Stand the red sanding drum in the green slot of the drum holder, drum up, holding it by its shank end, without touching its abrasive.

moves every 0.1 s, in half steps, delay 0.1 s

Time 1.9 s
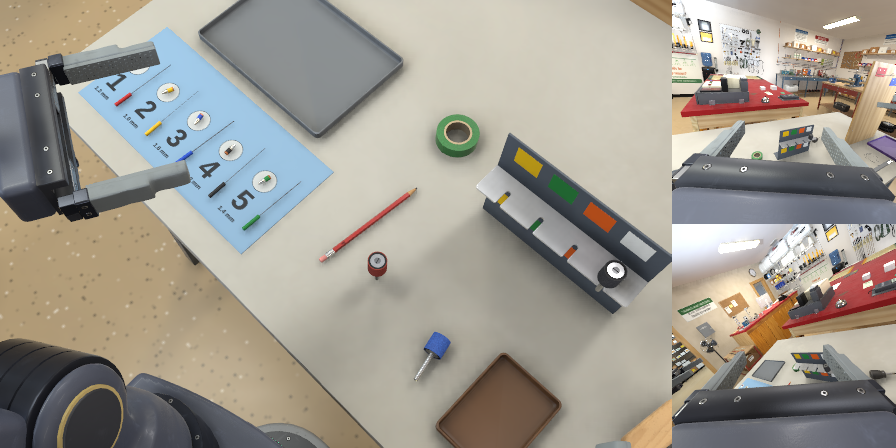C565 R552610265511507599590542487110e484565183 L464609332595507530530499405110e399571245

hold
L504504502498500504500
L510514502498500510500
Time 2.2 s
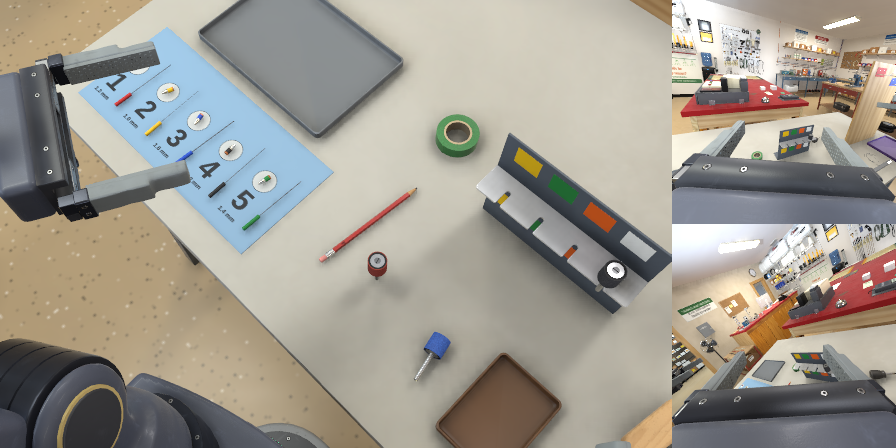C565 R552610265511507599590542487110e484565183 L464609332595507530530499405110e399571245

L517526503495500518500
L524536505492500527500
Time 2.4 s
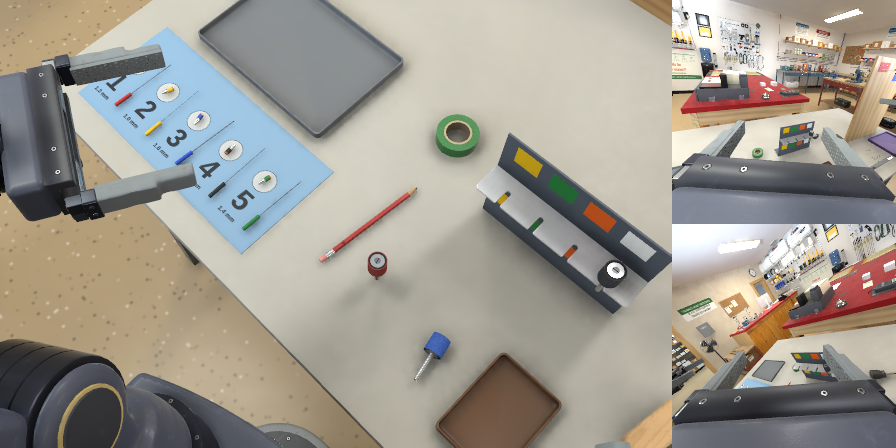C565 R552610265511507599590542487110e484565183 L466611332595512530530500405110e400571245

L528544507490500534500
L530548505492500535500
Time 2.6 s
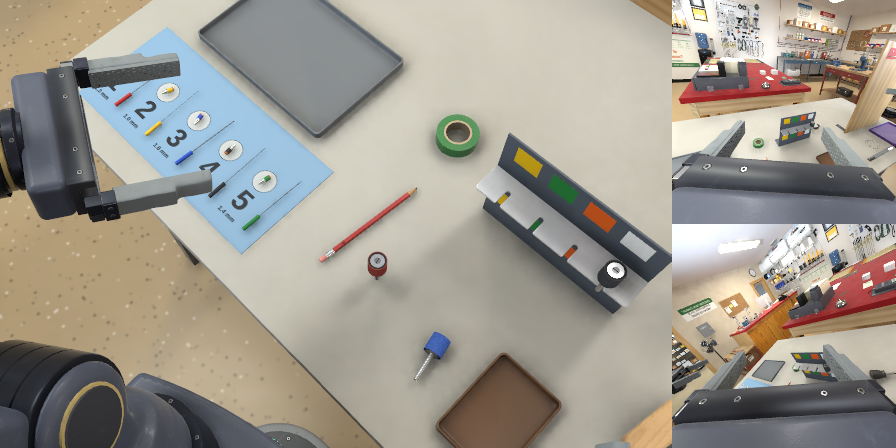C565 R552610265511507599590542487110e484565183 L468614333593520530530500405110e401570246

L531550507492500535500
L529552508490500536500
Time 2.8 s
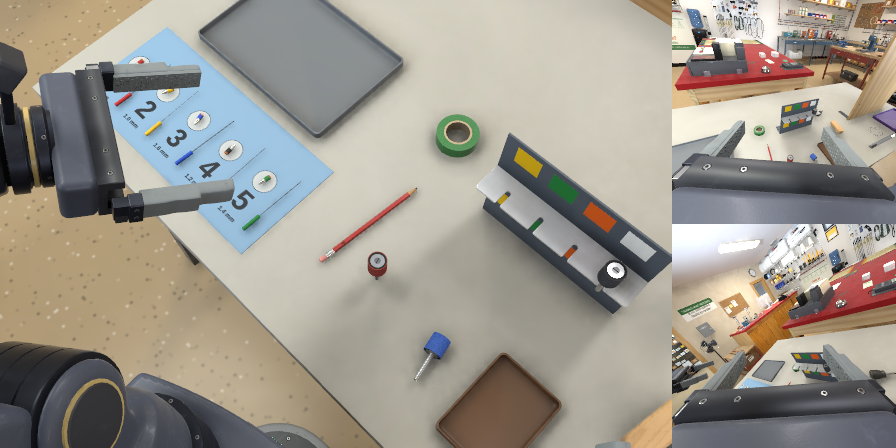C565 R552610265511507599590542487110e484565183 L471619334590533529530501405110e403568247

L529554508490502536500
L529558508490502536500
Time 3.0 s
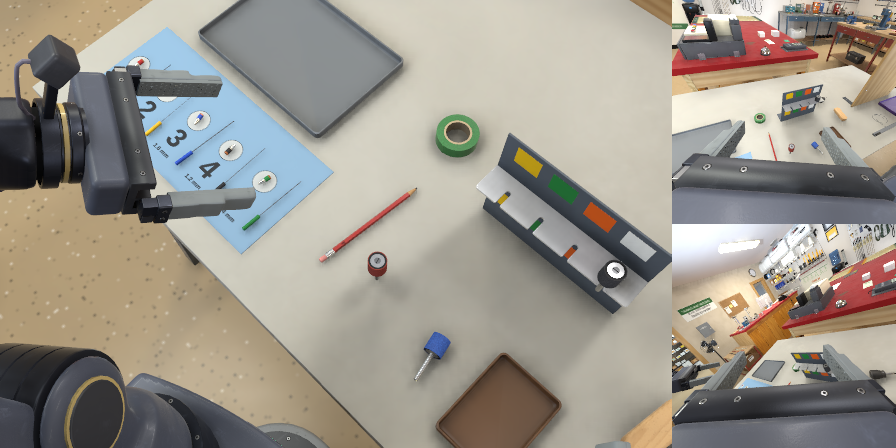C565 R552610265511507599590542487110e484565183 L475626335583549527530502405110e405566250

L531560510490504536500
L531562510490504536460
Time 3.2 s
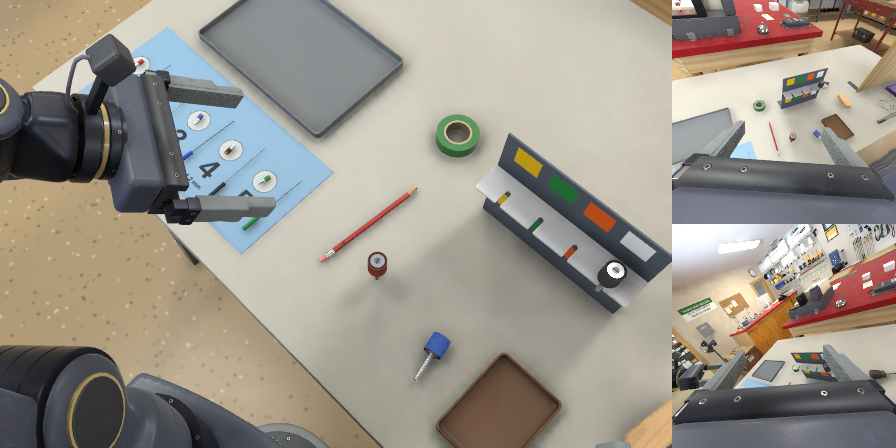C565 R552610265511507599590542487110e484565183 L478633336576560524529502404110e408564255

L531570512487506536460
L532578514487508536460
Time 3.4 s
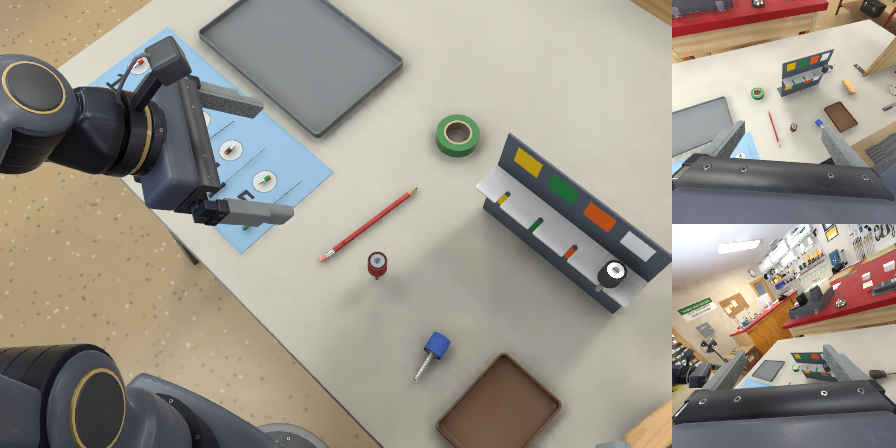C565 R552610265511507599590542487110e484565183 L482640337568571520526502404110e410561262

L531586515488512531500
L531594515488514525460
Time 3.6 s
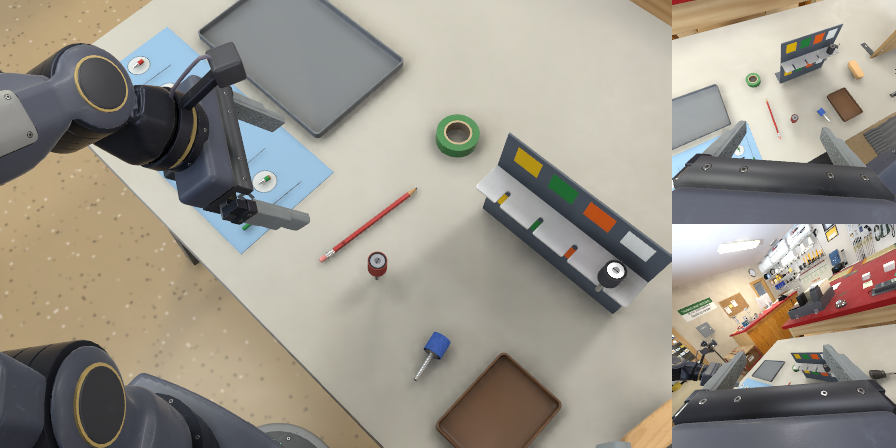C565 R552610265511507599590542487110e484565183 L485648338558580514523500403098e412559273

L528600512490514515460
L527602508493514504460
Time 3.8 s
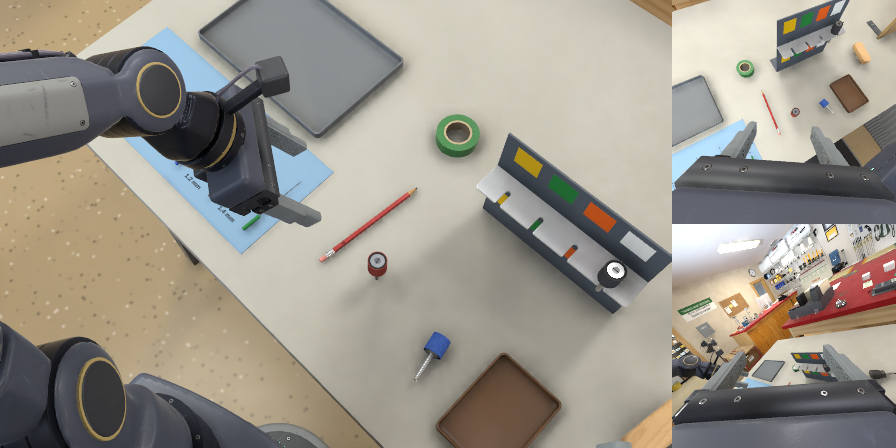C565 R552610265511507599590542487110e484565183 L488659340552585507517497402070e412560290

L520600501497514491461
L513602493502514482500
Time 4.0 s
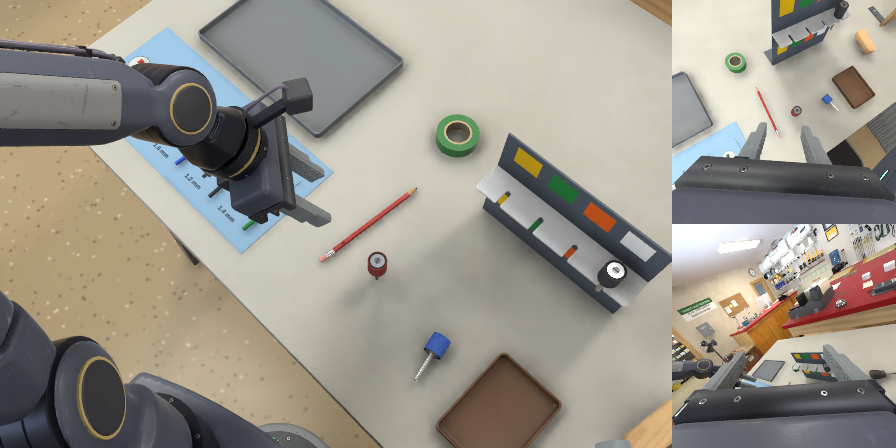C565 R552610265511507599590542487110e484565183 L491670341553585502512495401041e411565308

L503600489504512475500
L498586486504512469500
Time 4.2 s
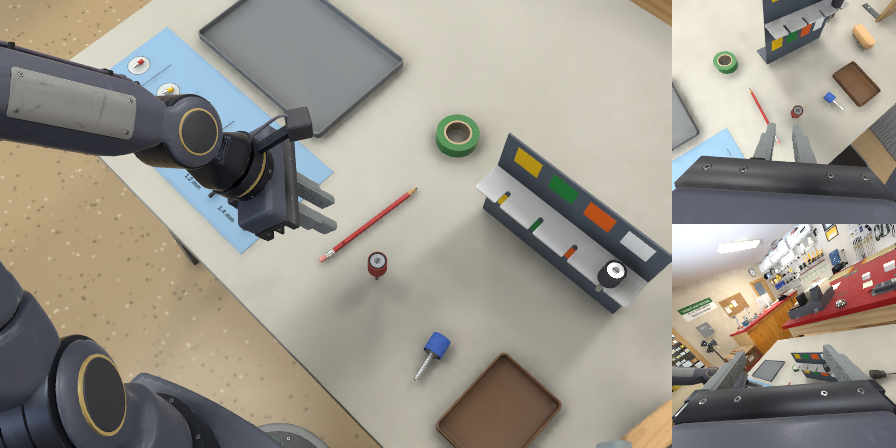C565 R552610265511507599590542487110e484565183 L493681340560580500506495400023e409572322

L491566484504510466500
L488554484504508463500
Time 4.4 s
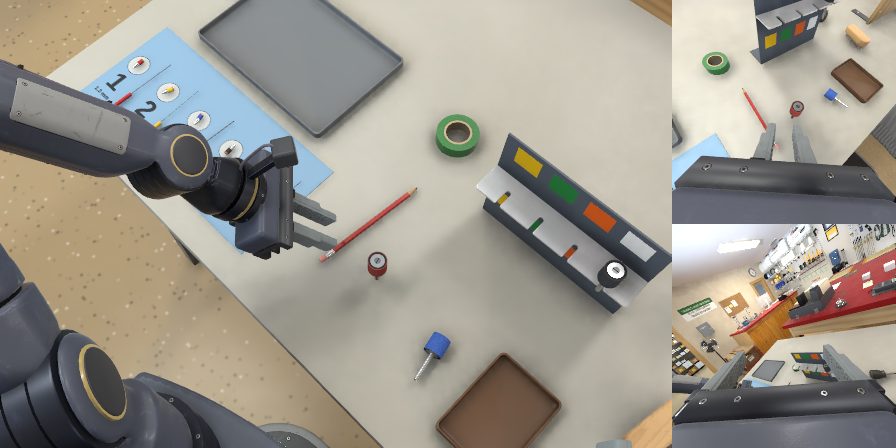C565 R552610265511507599590542487110e484565183 L492690339569573498502495400023e401586335

L491544484503508462500
L495534486501510463500
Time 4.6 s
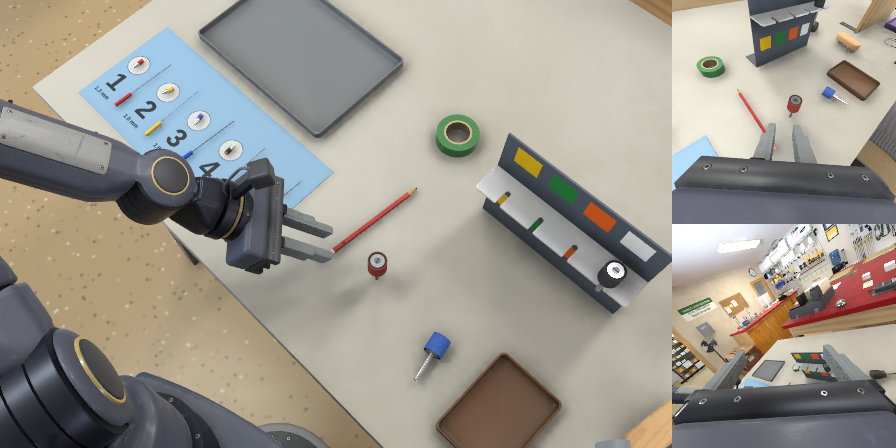C565 R552610265510507599590542487110e484565183 L491695337578563497498497400023e388605340

L500528489502510468500
L506520492502506473500e445630464
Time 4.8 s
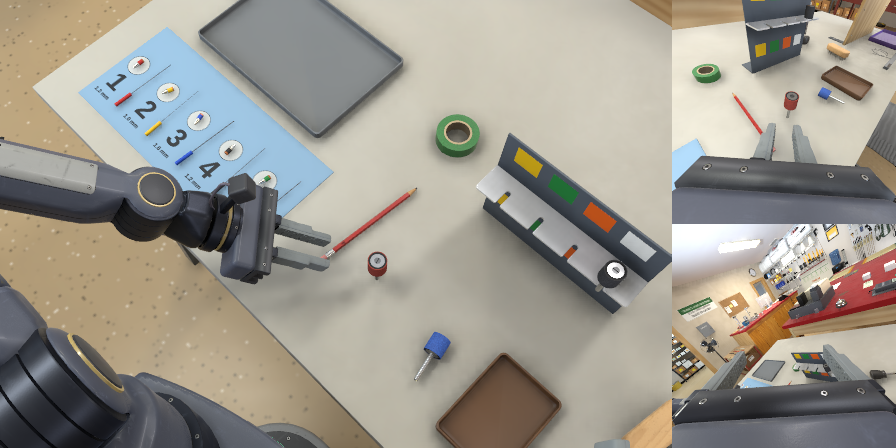C565 R552610265510507599590542488110e484565183 L491698336584554494495498400023e376623338

L509512492501506480500
L507508493500504486500
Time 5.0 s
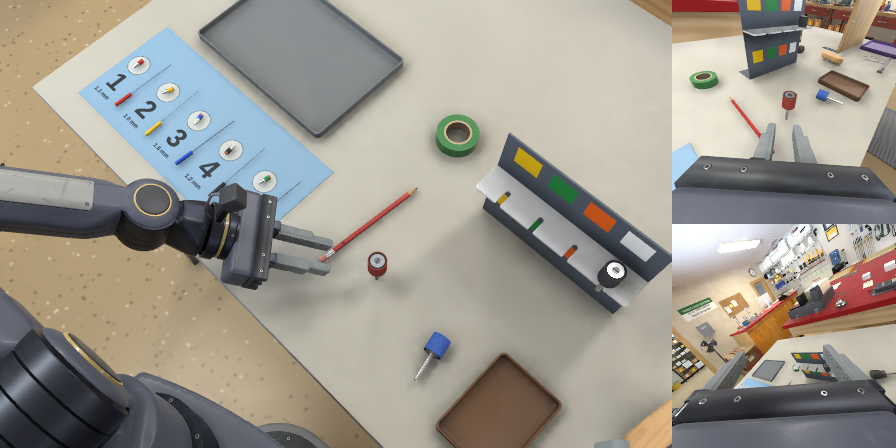C565 R552610265511507599590542487110e484565183 L491700336589545493492500400023e370637335

L504504496500502492500
L503502497
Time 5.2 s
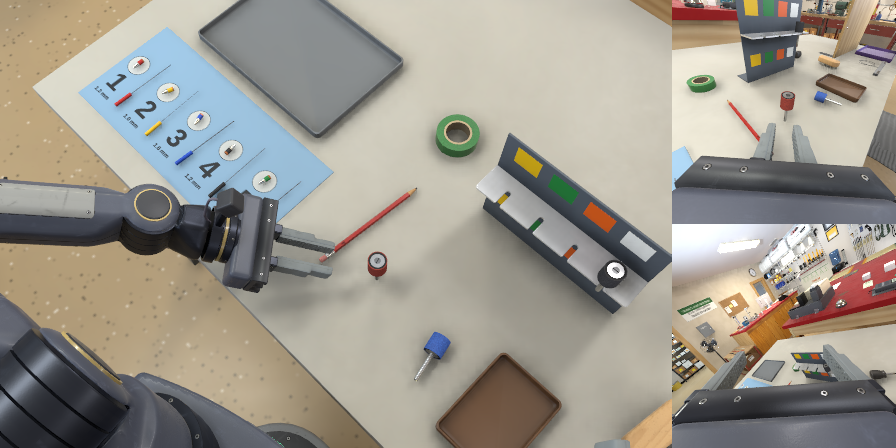C565 R552610265511507599590542487110e484565183 L492701335591540491491500400023e368645332

L501500499499500499500
hold
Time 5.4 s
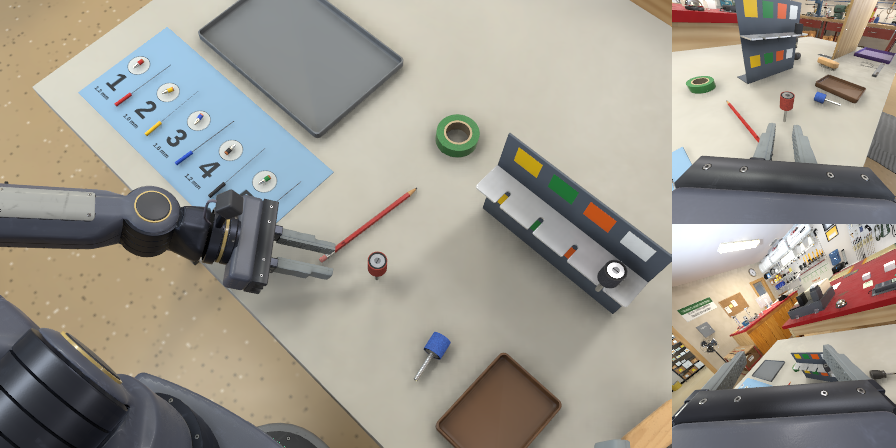C565 R552610265511507599590542487110e484565183 L492701335592539491490500400023e367647331

hold
hold
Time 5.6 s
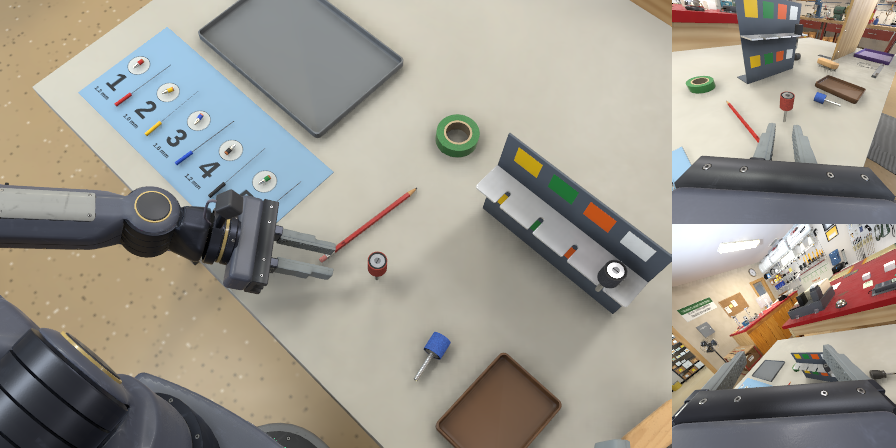C565 R552610265511507599590542487110e484565183 L492701335592538491490500400023e367648331

hold
hold
L501498499
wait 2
L503500497
L516508496
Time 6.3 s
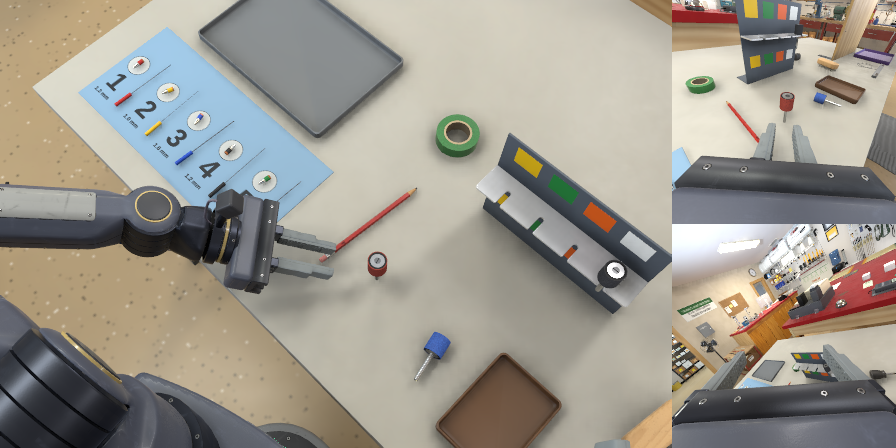C565 R552610265511507599590542487110e484565183 L492701335592538491490500400023e367647331

L530518494
L546524493
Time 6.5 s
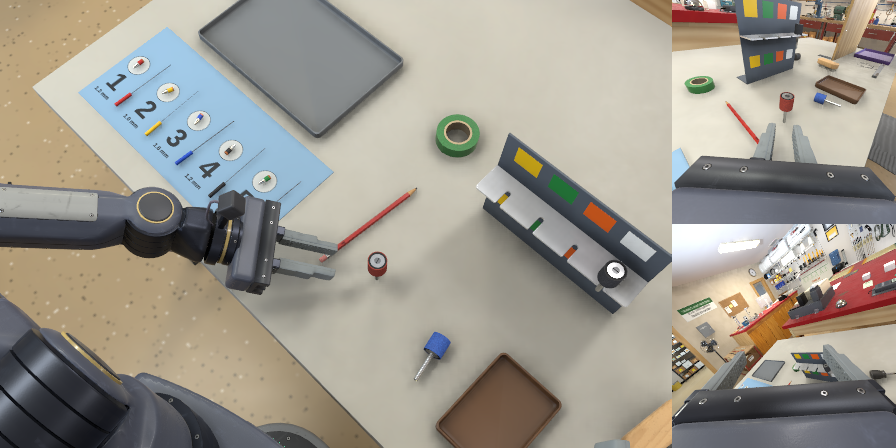C565 R552610265511507599590542487110e484565183 L494702334592538491490500400023e368648332

L553528492
L550524492
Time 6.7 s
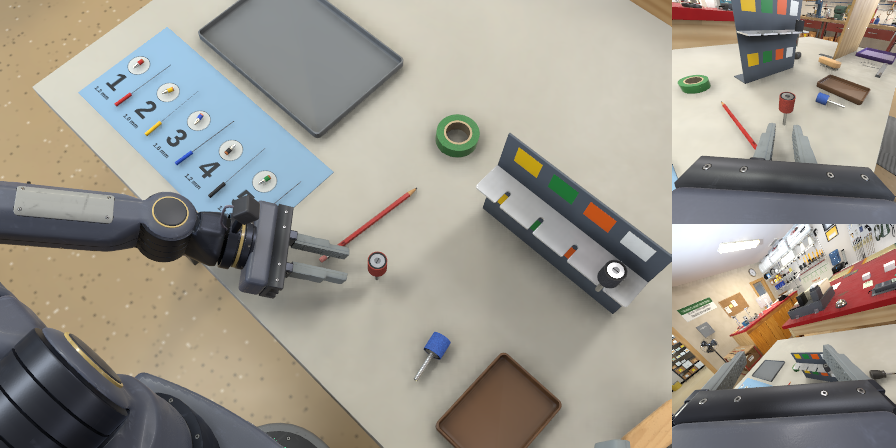C565 R552610265511507599590542487110e484565183 L498705334592538491490500400023e372651336

L538518494
L527512494501502501500
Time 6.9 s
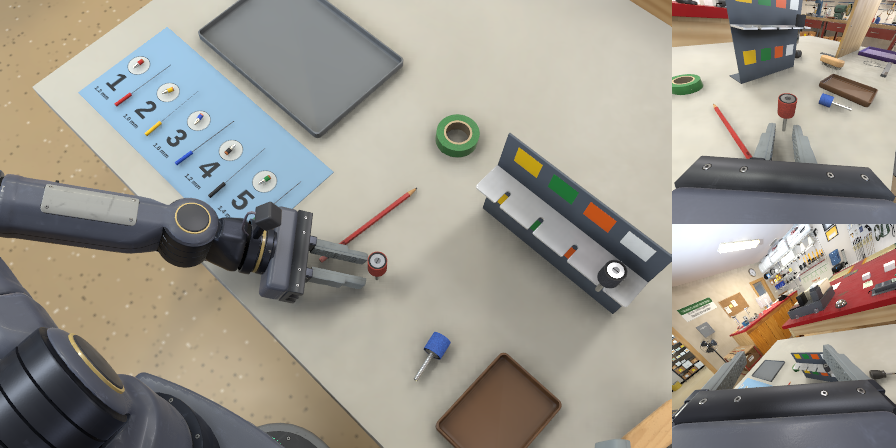C565 R552610265511507599590542487110e484565183 L504708333592538491490500400023e378655341

L517506498
L507502499500500500500
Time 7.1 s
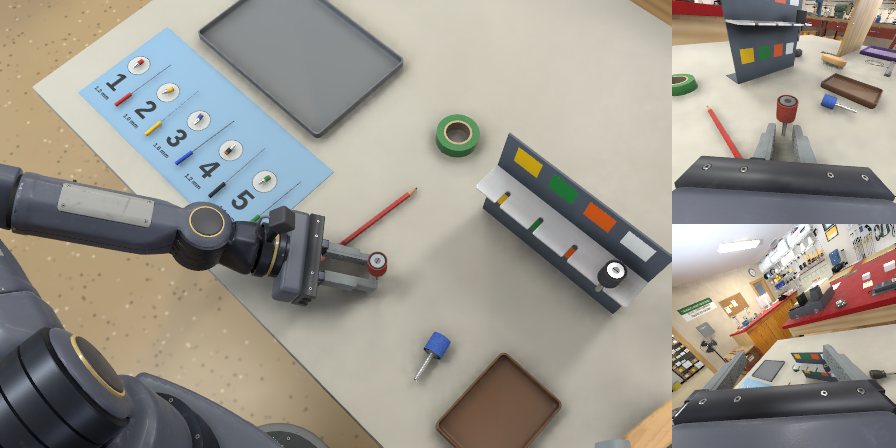C565 R552610265511507599590542487110e484565183 L506709333592538491490500400023e381656343

L501500499
hold
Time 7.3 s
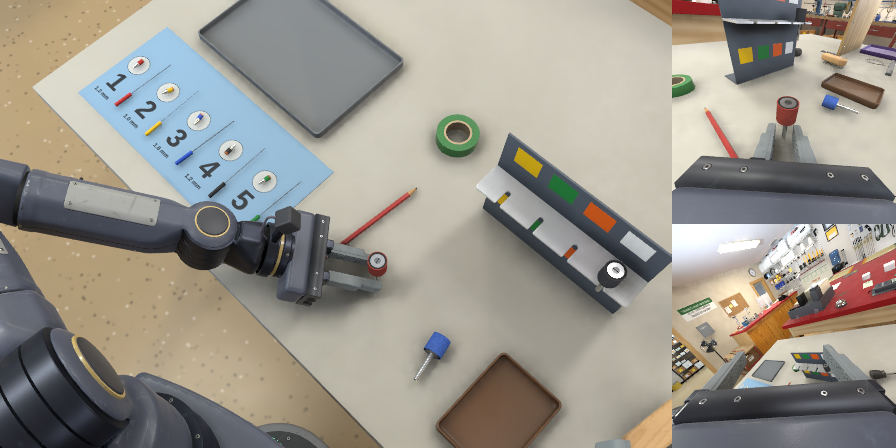C565 R552610265511507599590542487110e484565183 L508709333592539490490500401023e382656344

L500498497500500500476
hold
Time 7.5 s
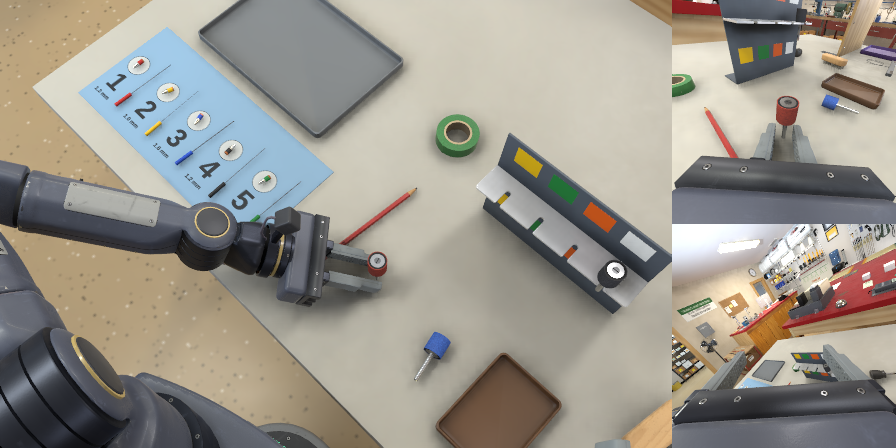C565 R552610265511507599590542487110e484565183 L508710333592538490490500401023e382657344

hold
hold
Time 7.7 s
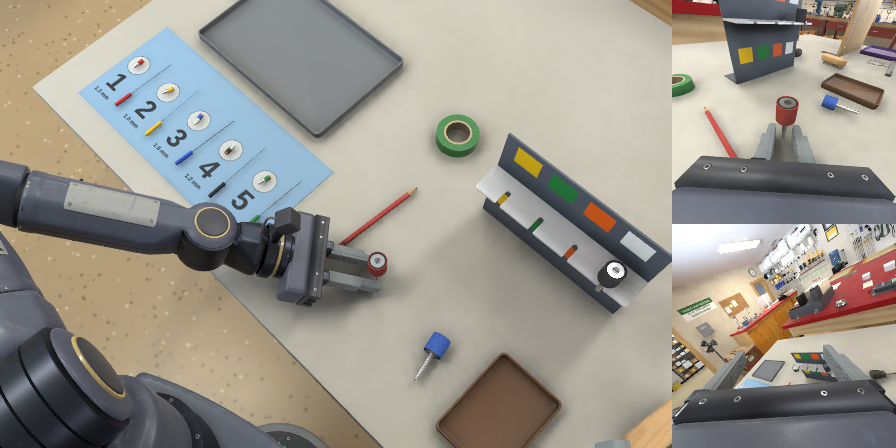C565 R552610265511507599590542487110e484565183 L508709333592538490490500401015e382657344

hold
hold
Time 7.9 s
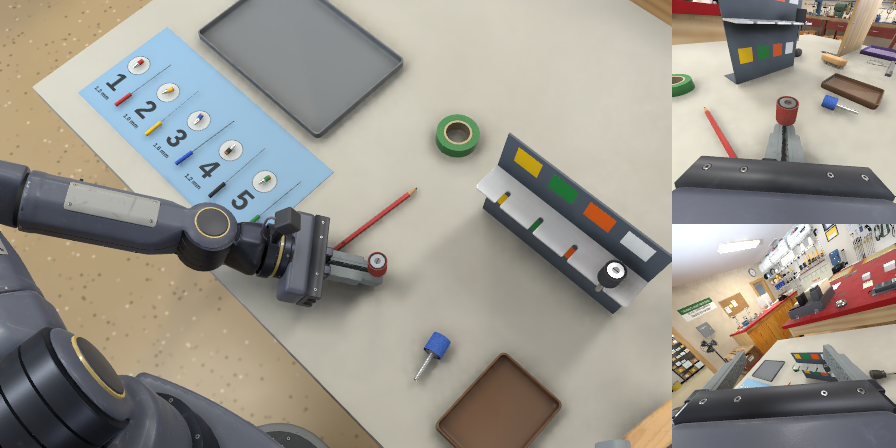C565 R552610265511507599590542487110e484565183 L508709333592538490490500401004e382657344

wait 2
L501484499
L506466497500498500500
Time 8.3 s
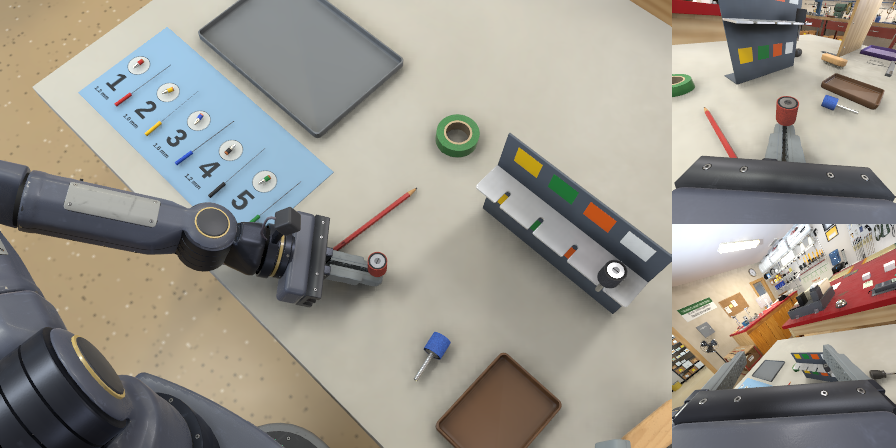C565 R552610265511507599590542487110e484565183 L508709333592538490490500401004e382657344

L517448495500490500500
L534436493501482499500
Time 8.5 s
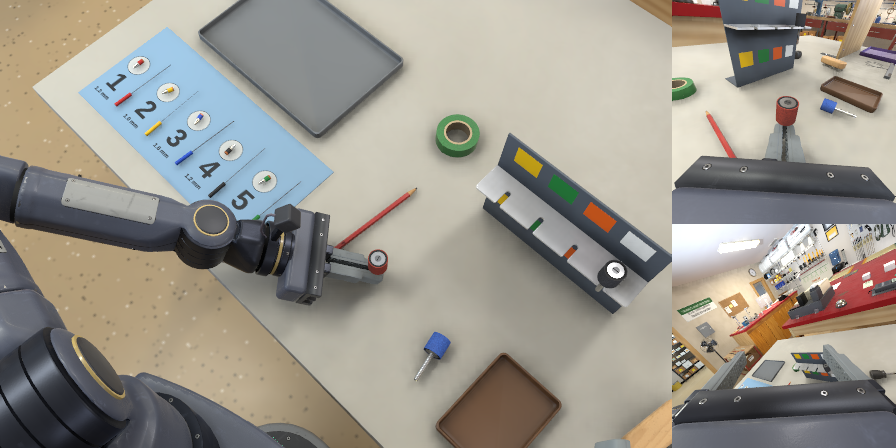C565 R552610265511507599590542487110e484565183 L508706332592539491490500400004e383654345

L553438489501472499500
L566446485500464500500e606474560
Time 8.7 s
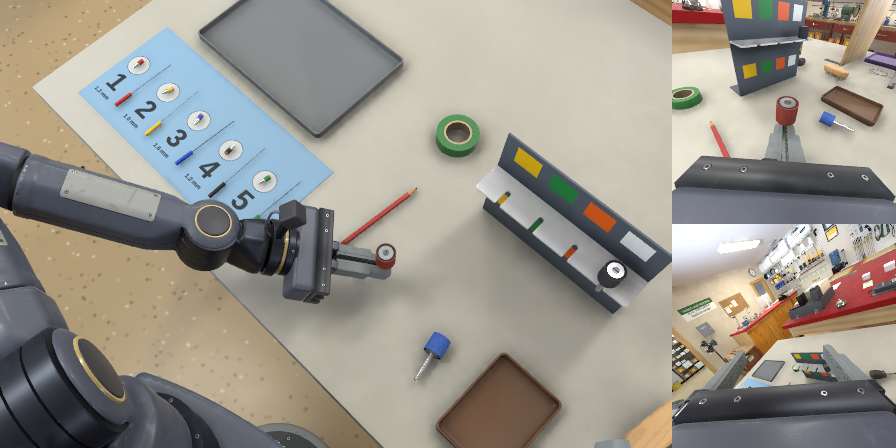C565 R552610265511507599590542487110e484565183 L510702332592539495495500400004e386648348

L568460485500462500500
L574468485501460499500
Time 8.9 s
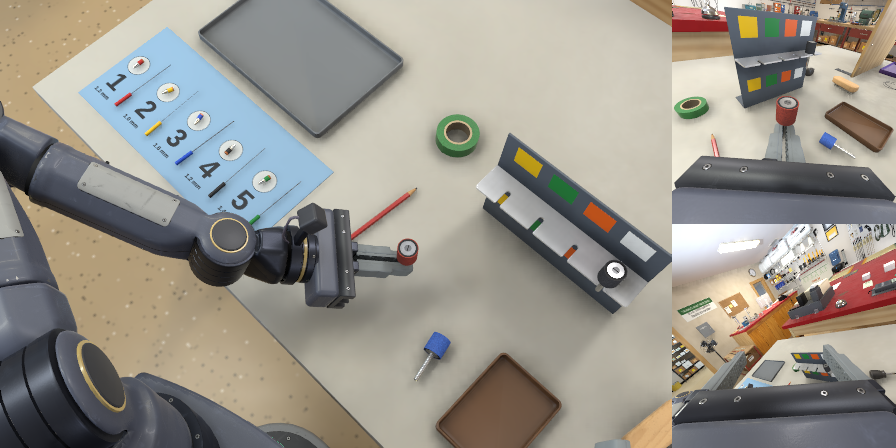C565 R552610265511507599590542487110e484565183 L518694331592538508509500400004e397645355

L578478490501460499500
L580482491501462501500
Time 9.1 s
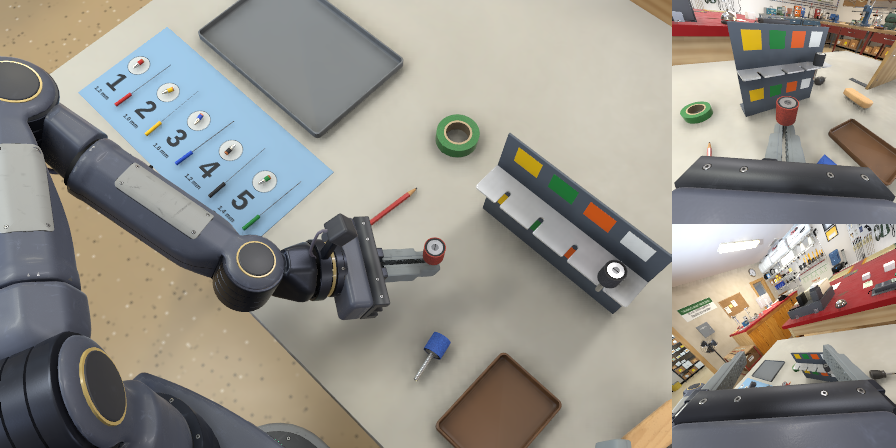C565 R552610265511507599590542487110e484565183 L524691330591538518519500402004e411648360

L577488497501468501500
L572492501500474500500
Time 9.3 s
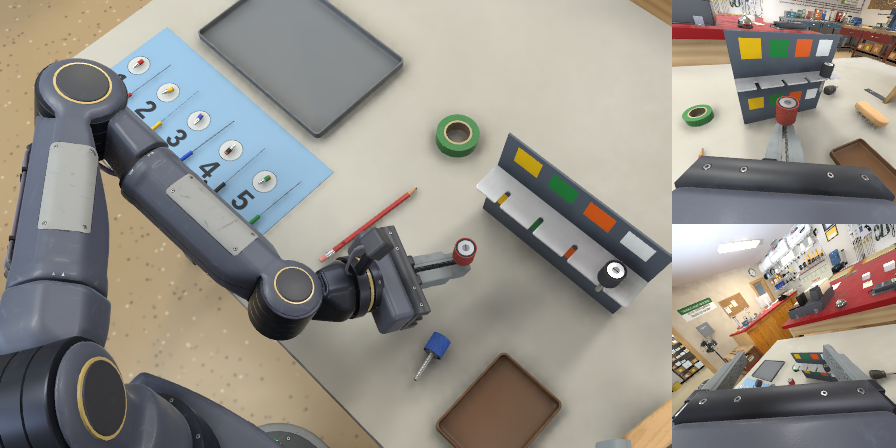C565 R552610265511507599590542487110e484565183 L534689329586538533536500407004e428653362

L551496507500484500500
L531498510500492500500
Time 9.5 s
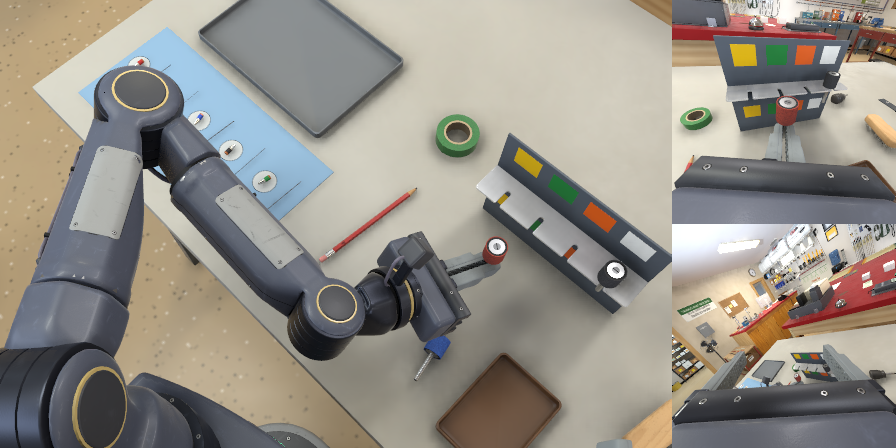C565 R552610265511507599590542487110e484565183 L543688329582538542545500411004e442656361

L515498508
L507498502
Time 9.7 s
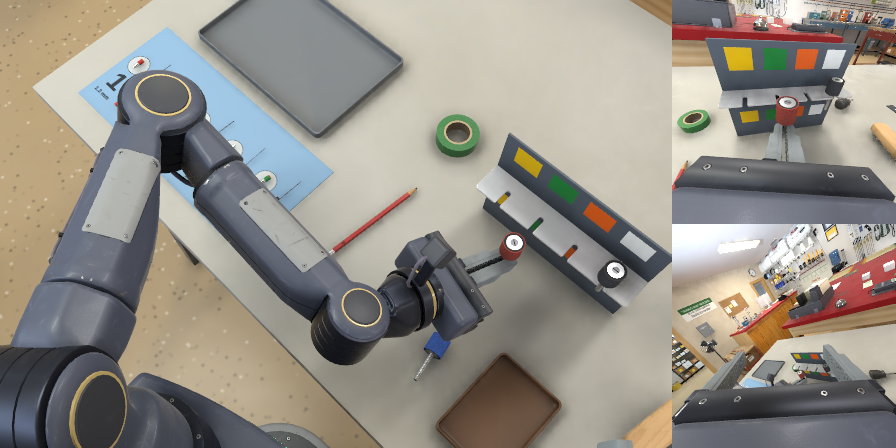C565 R552610265511507599590542487110e484565183 L546688330581539544548501412004e446657360

hold
hold
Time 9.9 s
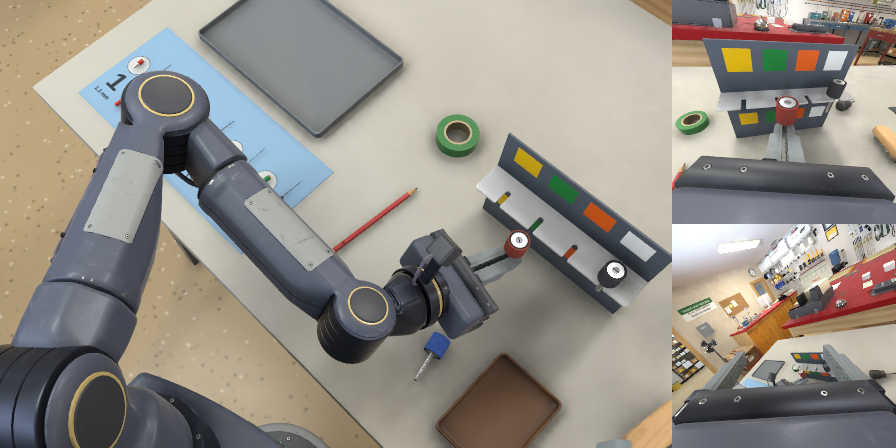C565 R552610265511507599590542487110e484565183 L547688330581539545548500413004e447657360

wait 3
L497498500
hold
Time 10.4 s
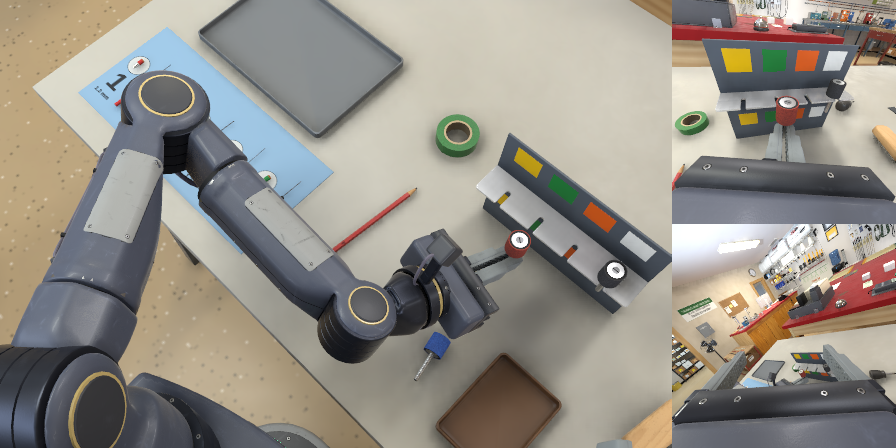C565 R552610265511507599590542487110e484565183 L547688330581538545548500412004e447657360

hold
hold
L504498507
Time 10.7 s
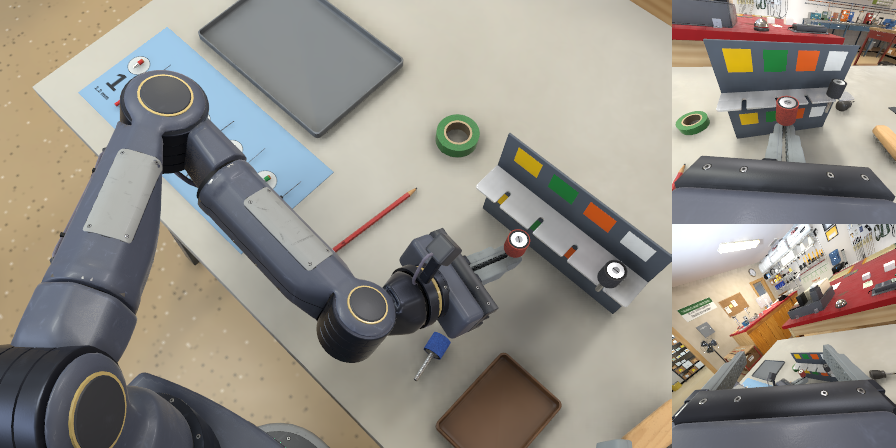C565 R552610265511507599590542487110e484565183 L547688330581538545548500412004e447656360

L512500516
L516500520
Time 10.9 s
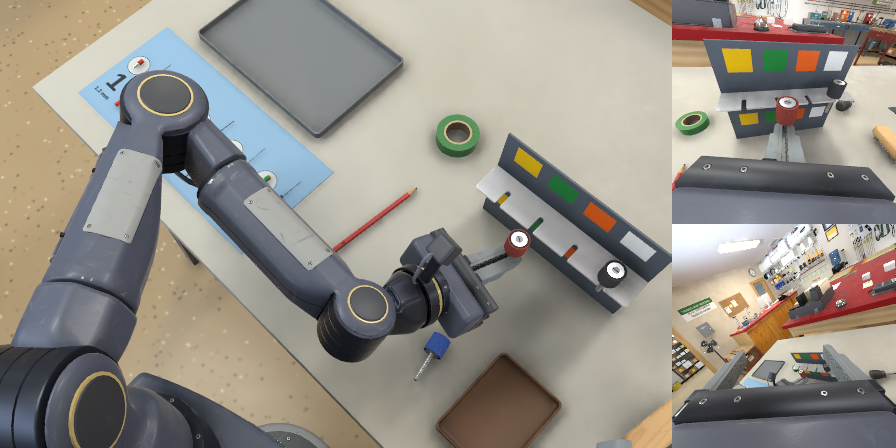C565 R552610265511507599590542487110e484565183 L547688330581539545548500412004e446656361

L518498519
L514498515
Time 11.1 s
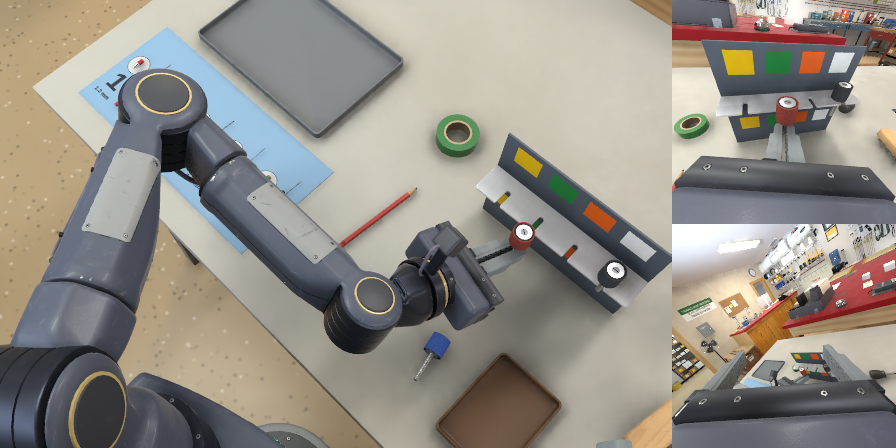C565 R552610265511507599590542487110e484565183 L549688333581539545548501413004e446656361

L512498513
L510498510
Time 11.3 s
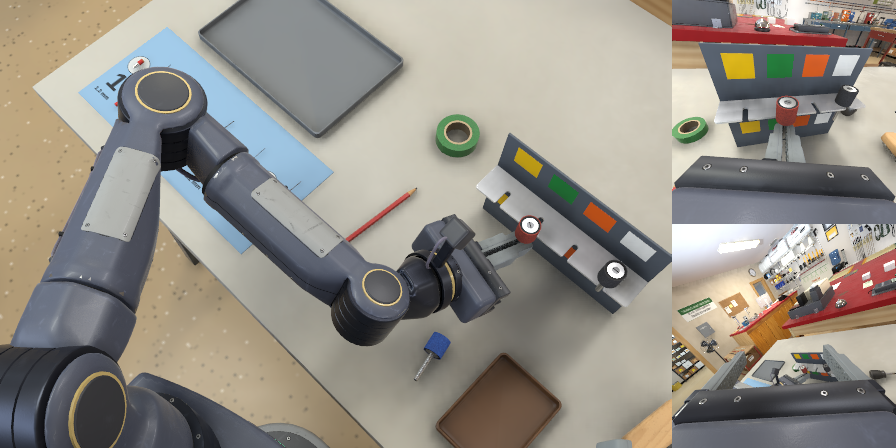C565 R552610265511507599590542487110e484565183 L551688335581539545548500413004e446655361

L510498510
L511500512
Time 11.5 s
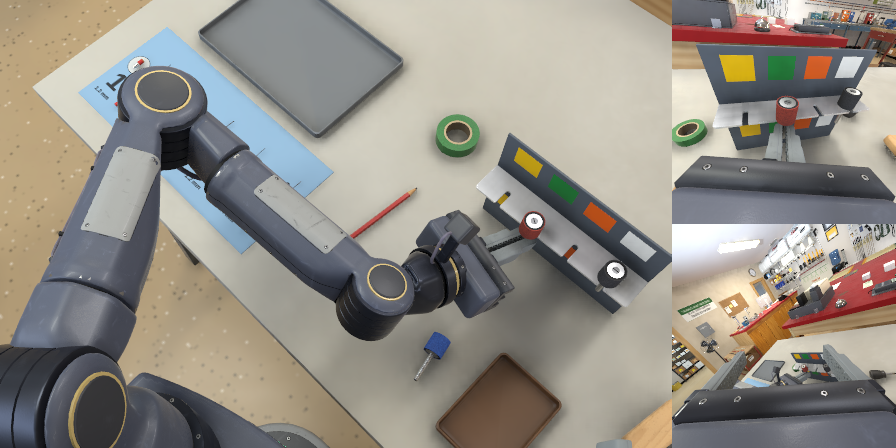C565 R552610265511507599590542487110e484565183 L553688336581539544548500412004e447655361

L511500512
L507502507
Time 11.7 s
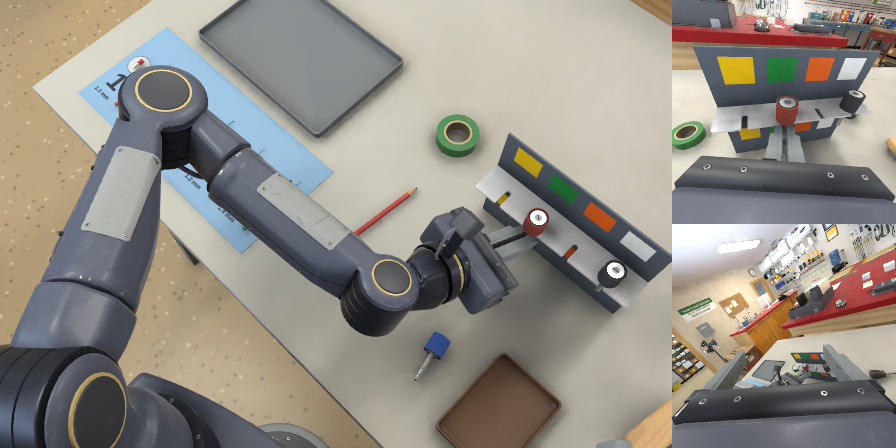C565 R552610265511507599590542487110e484565183 L553688337581539545548500412004e447655361

L501502504
hold
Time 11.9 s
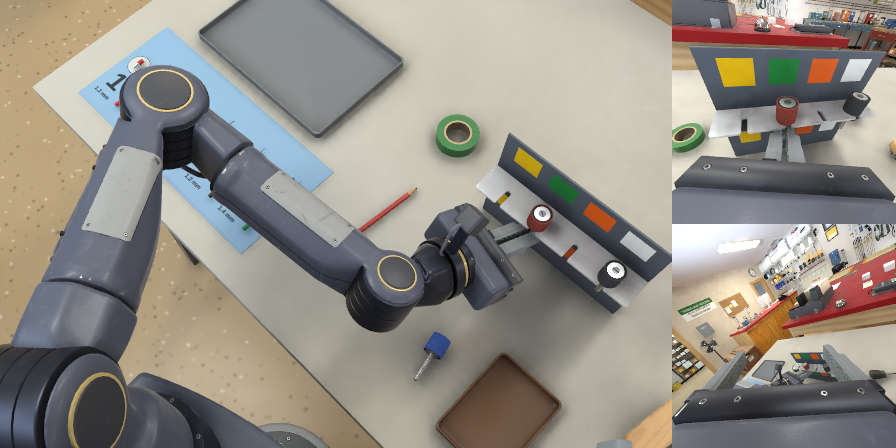C565 R552610265511507599590542487110e484565183 L555688339581539545548500412004e447655361

hold
L499500501500498500511
hold
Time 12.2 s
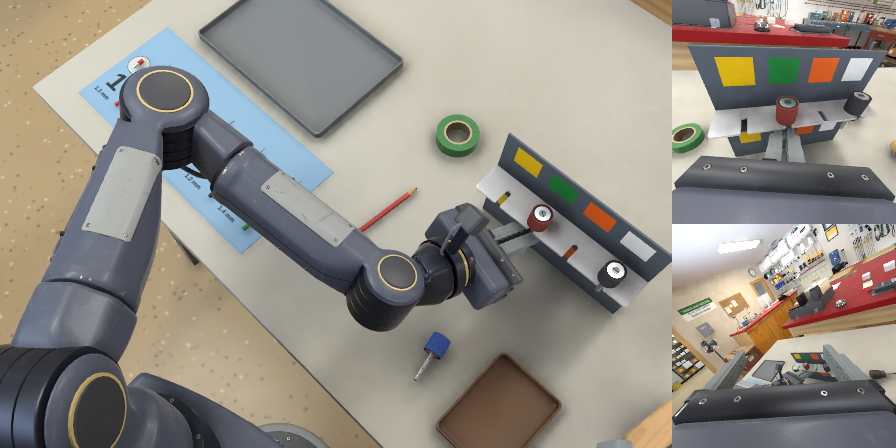C565 R552610265511507599590542487110e484565183 L555689339581538545548500412004e447655361

hold
hold
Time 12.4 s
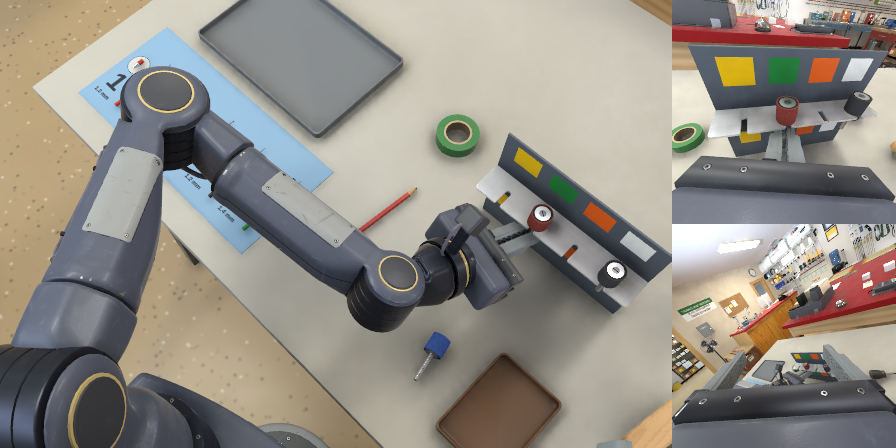C565 R552610265511507599590542487110e484565183 L555689339581538545549501413004e447655361

hold
hold
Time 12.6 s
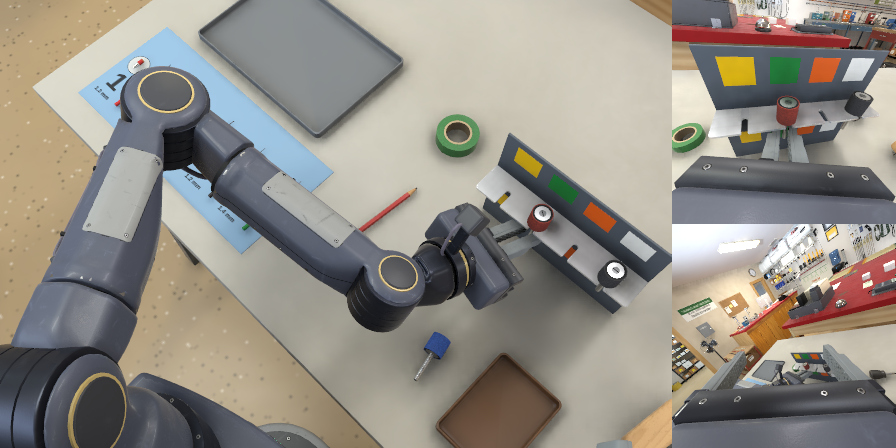C565 R552610265511507599590542487110e484565183 L555689339580538545549501413015e447655361

L496498496
L488496490
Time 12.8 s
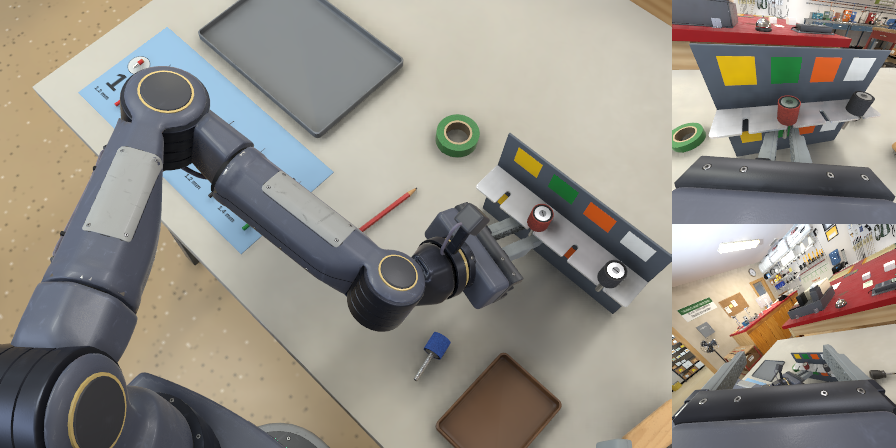C565 R552610265511507599590542487110e484565183 L555689339580538545549500413015e447655361

L475494485500500500516
L458488476
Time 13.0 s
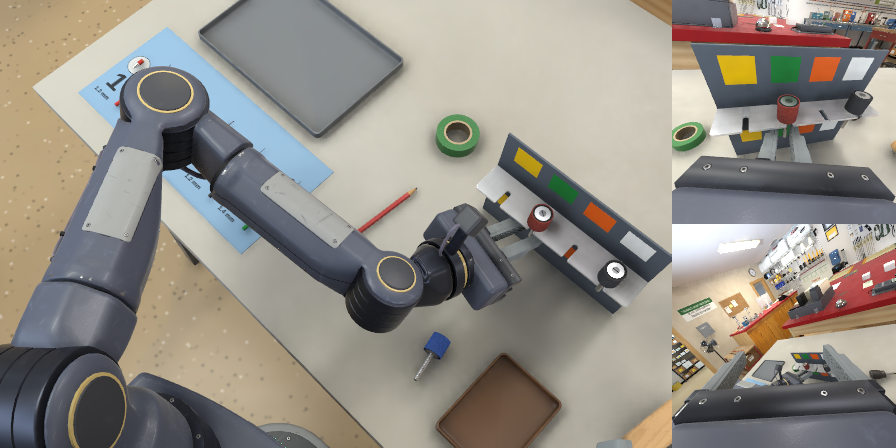C565 R552610265511507599590542487110e484565183 L554689338580539545549500413015e447655361

L447480470
L440468465
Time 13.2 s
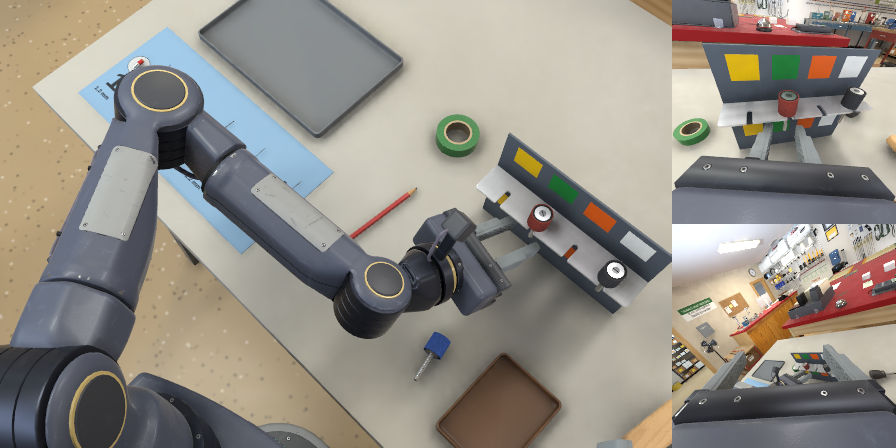C565 R552610265511507599590542487110e484565183 L550688336580539545549500413031e445655361

L442462467
L451462472
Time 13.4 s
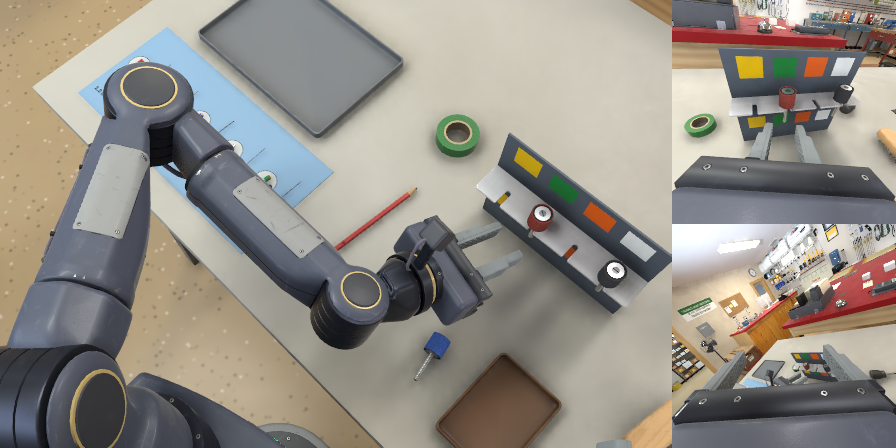C565 R552610265511507599590542487110e484565183 L544685333581539545549500413031e442653362

L468470481
L485484490
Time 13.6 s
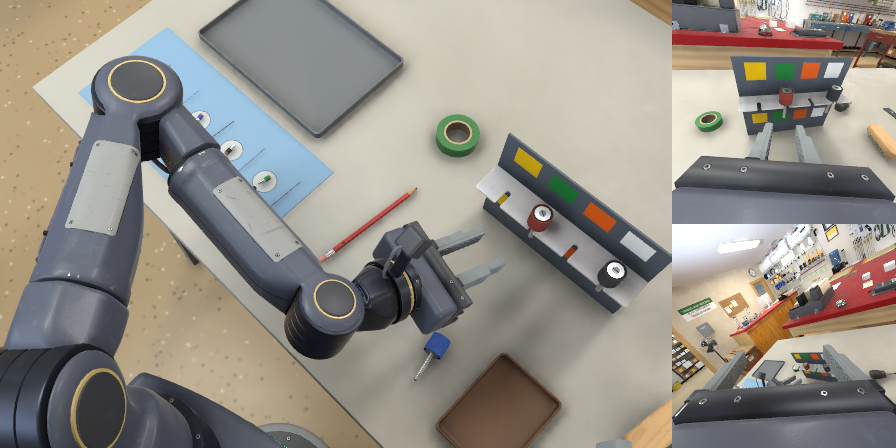C565 R552610265511507599590542487110e484565183 L538681330581539545549500413031e441651362

L494494497
hold
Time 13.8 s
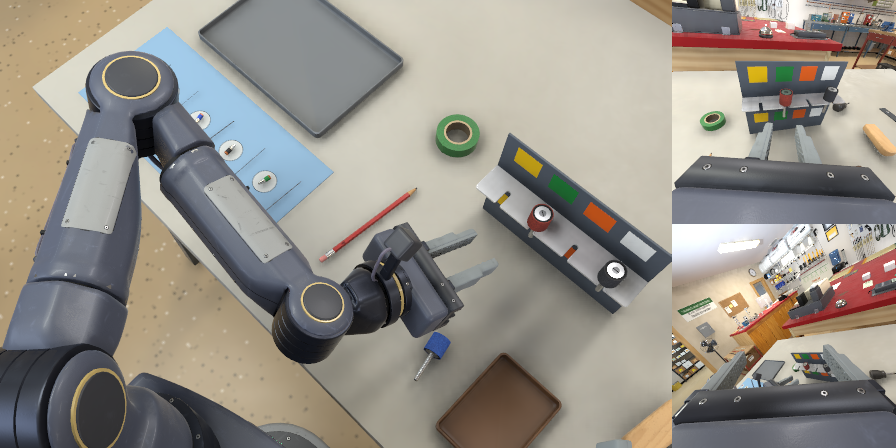C565 R552610265511507599590542487110e484565183 L536679328580539545549500413031e440650362

hold
hold
